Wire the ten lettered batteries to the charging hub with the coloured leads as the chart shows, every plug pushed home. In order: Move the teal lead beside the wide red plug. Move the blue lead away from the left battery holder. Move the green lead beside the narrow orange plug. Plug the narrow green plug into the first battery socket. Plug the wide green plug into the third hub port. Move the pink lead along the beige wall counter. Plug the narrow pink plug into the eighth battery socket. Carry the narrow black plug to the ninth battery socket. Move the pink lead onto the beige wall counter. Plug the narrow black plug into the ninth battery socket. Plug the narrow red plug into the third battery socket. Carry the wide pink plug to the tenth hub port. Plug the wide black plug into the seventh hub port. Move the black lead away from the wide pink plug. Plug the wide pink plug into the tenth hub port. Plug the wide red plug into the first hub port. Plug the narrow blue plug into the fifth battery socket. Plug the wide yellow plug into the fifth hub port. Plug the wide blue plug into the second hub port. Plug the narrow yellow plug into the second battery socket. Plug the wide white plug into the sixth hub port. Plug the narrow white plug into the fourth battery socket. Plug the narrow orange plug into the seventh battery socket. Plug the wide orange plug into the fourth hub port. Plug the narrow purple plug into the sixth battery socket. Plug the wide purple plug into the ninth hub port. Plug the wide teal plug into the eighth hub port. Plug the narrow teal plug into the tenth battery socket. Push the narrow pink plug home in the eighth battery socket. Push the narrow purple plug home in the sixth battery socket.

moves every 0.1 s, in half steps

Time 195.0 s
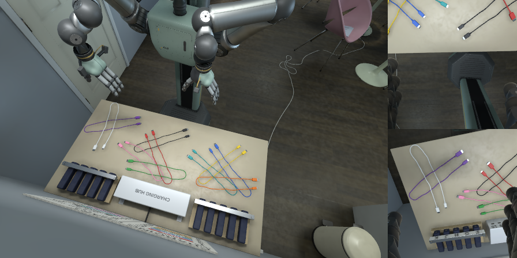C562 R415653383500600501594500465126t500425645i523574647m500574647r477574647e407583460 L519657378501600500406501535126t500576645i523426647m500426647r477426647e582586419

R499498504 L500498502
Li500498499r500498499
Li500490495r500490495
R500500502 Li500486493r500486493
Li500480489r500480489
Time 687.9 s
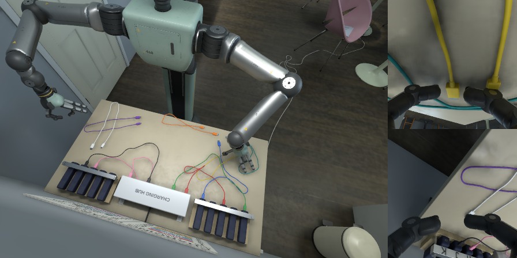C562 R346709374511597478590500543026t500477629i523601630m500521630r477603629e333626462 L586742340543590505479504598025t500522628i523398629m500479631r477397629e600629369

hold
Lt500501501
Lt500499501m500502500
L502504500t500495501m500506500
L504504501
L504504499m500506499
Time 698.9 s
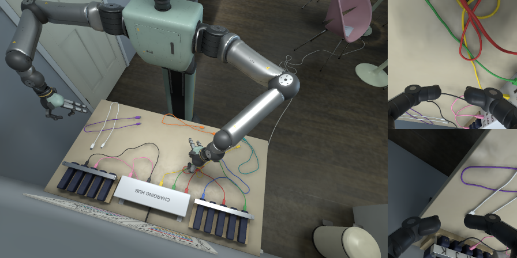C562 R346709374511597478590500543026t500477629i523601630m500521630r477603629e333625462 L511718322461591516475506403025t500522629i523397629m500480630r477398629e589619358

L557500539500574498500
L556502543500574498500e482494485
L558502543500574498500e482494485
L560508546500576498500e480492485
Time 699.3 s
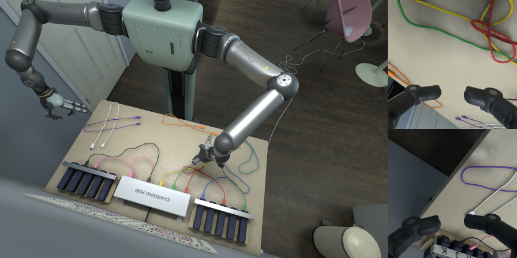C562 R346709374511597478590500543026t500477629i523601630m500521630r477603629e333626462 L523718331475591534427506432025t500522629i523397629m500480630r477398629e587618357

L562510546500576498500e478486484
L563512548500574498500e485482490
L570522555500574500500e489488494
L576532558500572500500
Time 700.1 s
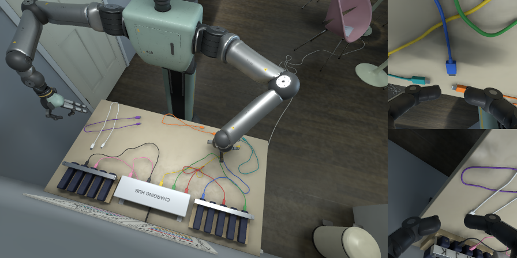C562 R346710374511597478590500543026t500477629i523601630m500521630r477603629e333626463 L552731352510591541401506512025t500522629i523397629m500480630r477398629e589620358

L511522508
hold
hold
hold
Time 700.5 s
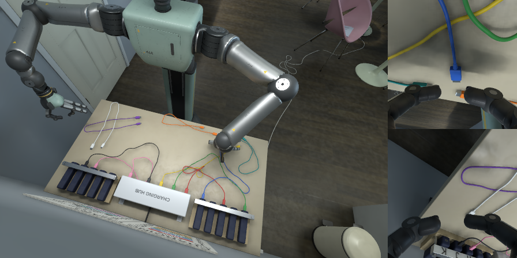C562 R346709374511597478590500543026t500477629i523601630m500521630r477603629e333626462 L553734352510590541401506512025t500522629i523397629m500480630r477398629e589622359

L499510504500498500500
L501524506e499520496
L501530504500498498500e499532494
L502530502
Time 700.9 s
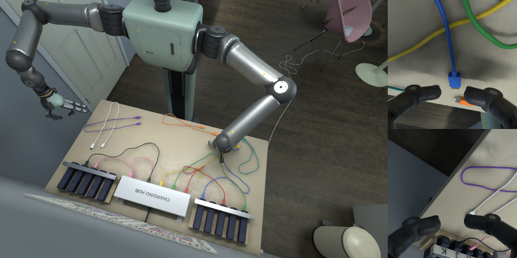C562 R346709374511597478590500543026t500477629i523601630m500521630r477603629e333626462 L553738353511590542401507511025t500522629i523397629m500480630r477398629e589626358

L502522502
L500512502
hold
hold
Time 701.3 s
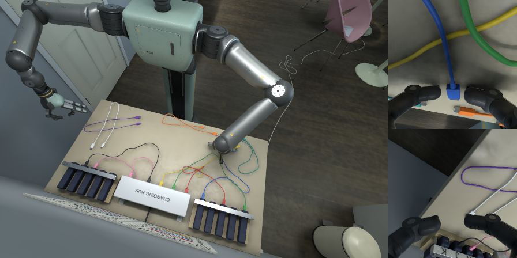C562 R346710374511597478590500543026t500477629i523601630m500521630r477603629e333626462 L553742353511590542401507511025t500522629i523397629m500480630r477398629e588628357

hold
Lt500496500m500503500
L502500500t500494500m500505500
hold
Lt500496500m500505500
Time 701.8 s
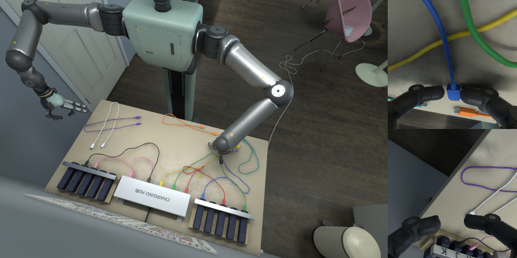C562 R346709374511597478590500543026t500477629i523601630m500521630r477603629e333626462 L553742353511590542401507511016t500518629i523397629m500484630r477398629e588628357

Lt500497500m500505500
Lt500497500m500505500
Lt500501499m500501499
Lt500495496i500503503m500510494r500502501
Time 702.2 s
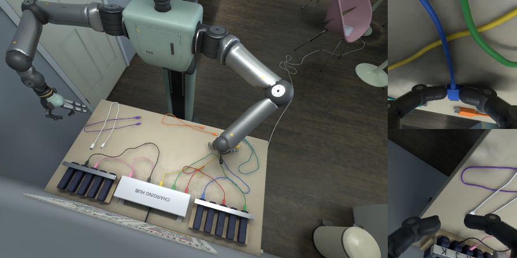C562 R346709374511597478590500543026t500477629i523601630m500521630r477603629e333626462 L553742353511590542401507511013t500517629i523397629m500486631r477398629e588628357

Lt500488491i500506505m500520486r500504504
Lt500483488m500525481r500506505
Lt500484489i500506505m500524483r500506505
Lt500482488i500506505m500525482r500506505
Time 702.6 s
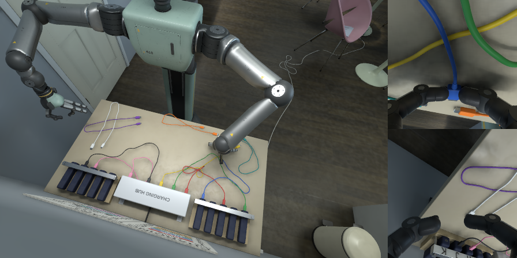C562 R346709374511597478590500543026t500477629i523601630m500521630r477603629e333626462 L553742353511590542401507511010t500516629i523402633m500489629r477404635e588628357

Li500506505r500506505
Li500506505r500507505
Li500507505
hold
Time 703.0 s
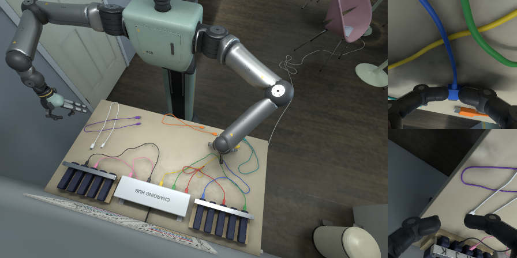C562 R346709374511597478590500543026t500477629i523601630m500521630r477603629e333626462 L553742353511590541401508511010t500516629i523404635m500488629r477411640e588628357

Lt500482487i500508506m500526482r500503502
Lr500503502
hold
hold
hold
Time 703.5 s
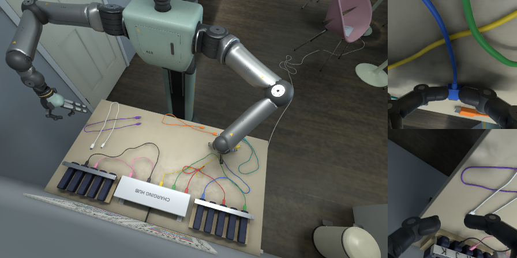C562 R346709374511597478590500543026t500477629i523601630m500521630r477603629e333626462 L553742353512590541401508511010t500516629i523405636m500488630r477414642e588628357

hold
L500500502
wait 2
L500498502
hold
L500498502
L500496502
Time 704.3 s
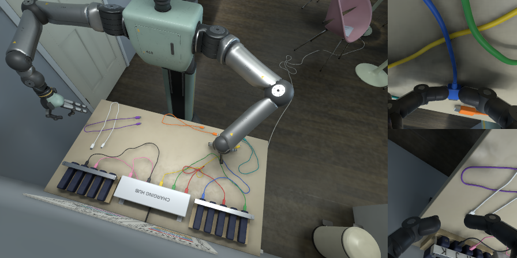C562 R346709374511597478590500543026t500477629i523601630m500521630r477603629e333626462 L553741353511590541401508511010t500516629i523407637m500488630r477414642e588627357

hold
hold
Lt500480487m500527480
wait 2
Li500491492m500528479r500491494
Li500487489r500490493
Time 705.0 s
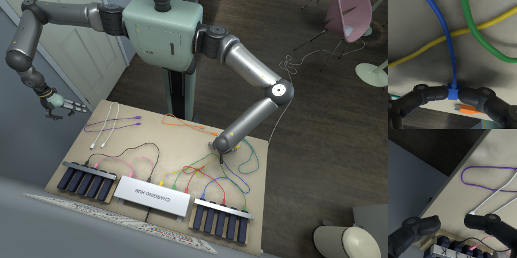C562 R346709374511597478590500543026t500477629i523601630m500521630r477603629e333626462 L553741353511590542401507511010t500515630i523408638m500488631r477413641e588627357

Lr500490493
Lr500493495
Li500498498r500494495
Li500502502r500494495
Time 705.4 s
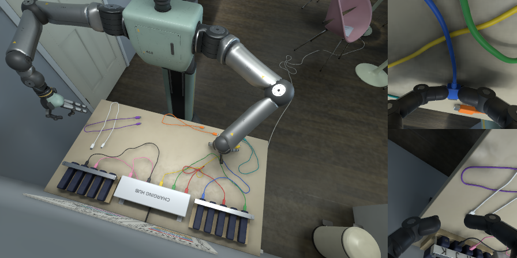C562 R346709374511597478590500543026t500477629i523601630m500521630r477603629e333626462 L553741353511590542401507511010t500515630i523396628m500488631r477403635e588627357

Lr500494495
hold
hold
L502498486
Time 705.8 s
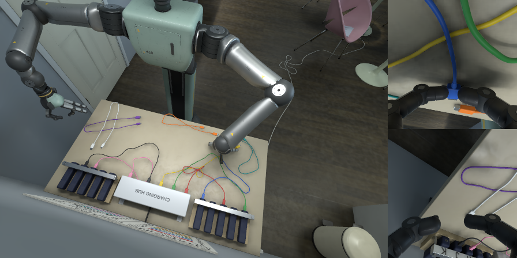C562 R346709374511597478590500543026t500477629i523601630m500521630r477603629e333626462 L553741353511590542401507511010t500515630i523399630m500488631r477398630e588627357

L502492472
L501478466
L504462464
L503452478
